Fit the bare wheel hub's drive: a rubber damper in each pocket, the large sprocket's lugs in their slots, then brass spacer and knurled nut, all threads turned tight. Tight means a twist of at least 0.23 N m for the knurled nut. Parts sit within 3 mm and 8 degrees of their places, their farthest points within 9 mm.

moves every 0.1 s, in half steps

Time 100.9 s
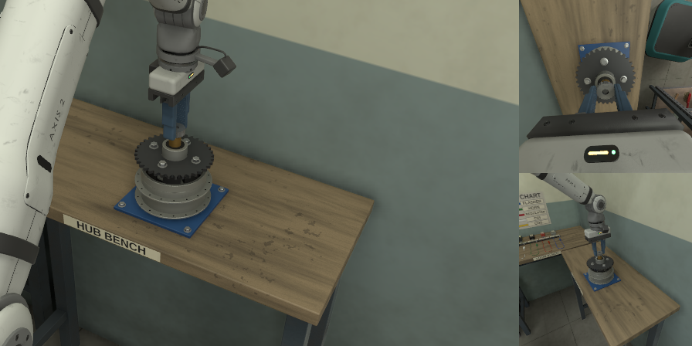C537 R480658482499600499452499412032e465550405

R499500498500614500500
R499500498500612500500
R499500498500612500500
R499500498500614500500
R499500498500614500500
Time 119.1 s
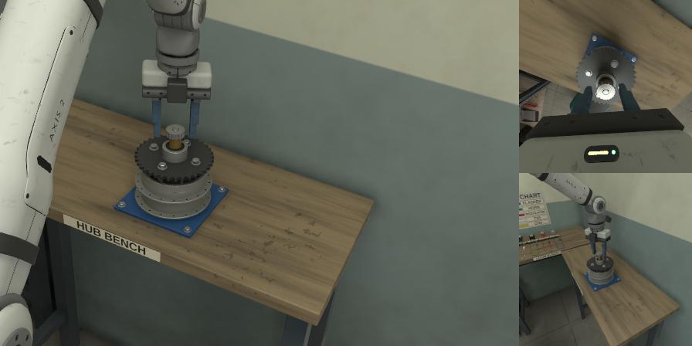C537 R480659482500600499599501511049e465551405

hold
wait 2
R500490500
R500478500
R499464498
R498452496
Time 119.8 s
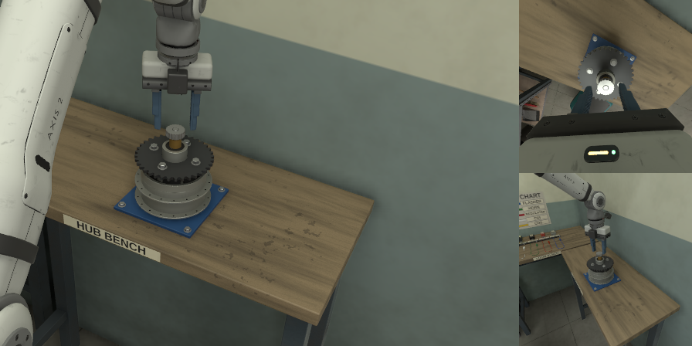C537 R480654482500600499599501511049e464549404

R499436492
R498426486
R496426476
R493436468
R494456472
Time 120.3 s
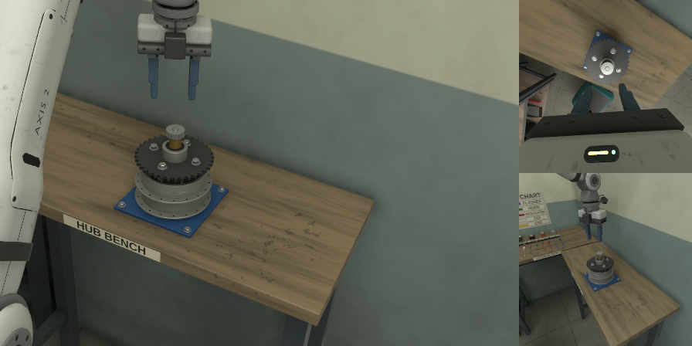C537 R479638477500600499599500511049e462540395

R496474480
R498490490
hold
hold
hold
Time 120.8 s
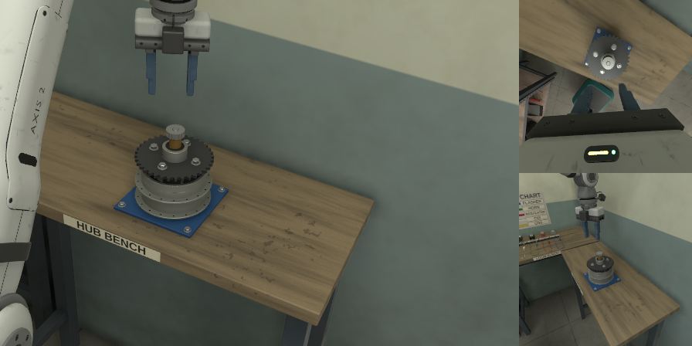C537 R479634475500600499599501511049e462537392

hold
hold
hold
hold
hold
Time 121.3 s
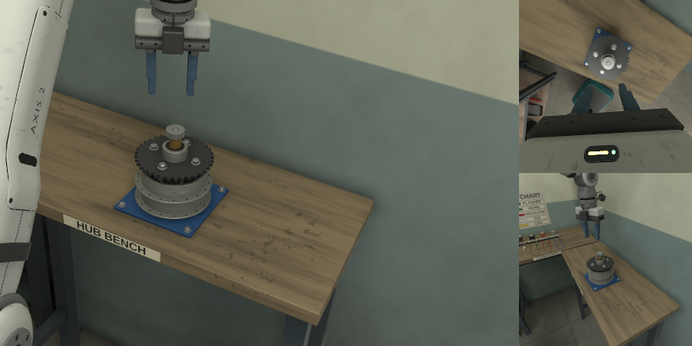C537 R479634475500600499599501511049e462537392

hold
hold
hold
hold
hold
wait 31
done
